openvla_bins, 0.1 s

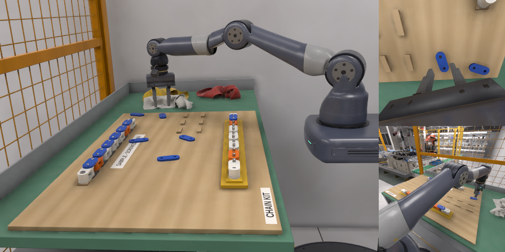R -110 -91 1555, 5 96 29, -99 9 -12, 42. Base. Camera 422, -5 -96 -29

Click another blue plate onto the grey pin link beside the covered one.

128 134 129 128 128 128 97 128 128 128
